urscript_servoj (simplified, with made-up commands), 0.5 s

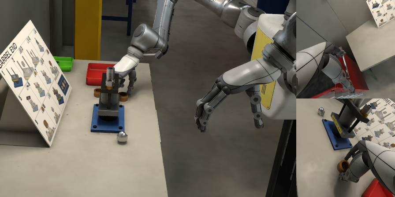R joints 93 74 -117 131 34 -31 72, 561 -193 22, 0 0 -100, 81 58 0, 30, tips 13 18 134, 17 82 135, 7 47 75, -11 44 66. L joints -8 88 54 123 95 -98 30, 417 531 319, 0 0 -100, -100 0 0, 104, tips 9 10 133, 25 -112 135, 7 -113 135, -11 -113 131. Torso joints 588. Base. Camera 725 1292 750, -16 -88 -44, -99 13 8
right: servoj([1.6296, 1.2992, -2.0474, 2.2833, 0.6013, -0.5463, 1.2637])
right: rq_move(182)
right: set_thumb([0.013, 0.018, 0.134])
right: set_index([0.017, 0.082, 0.135])
right: set_middle([0.007, 0.047, 0.075])
right: set_ring([-0.011, 0.044, 0.066])
left: servoj([-0.1316, 1.5288, 0.9429, 2.1403, 1.6602, -1.7172, 0.5177])
left: rq_move(0)
left: set_thumb([0.009, 0.010, 0.133])
left: set_index([0.025, -0.112, 0.135])
left: set_middle([0.007, -0.113, 0.135])
left: set_ring([-0.011, -0.113, 0.131])
set_torso([0.588])
set_base([0.000, 0.000, 0.0000])

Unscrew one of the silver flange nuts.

right: servoj([1.7090, 1.3032, -2.0257, 2.3255, 0.6923, -0.6440, 1.3267])
right: rq_move(198)
right: set_thumb([0.014, 0.024, 0.134])
right: set_index([0.017, 0.078, 0.135])
right: set_middle([0.007, 0.047, 0.080])
right: set_ring([-0.011, 0.044, 0.071])
set_base([0.000, 0.000, 0.0002])
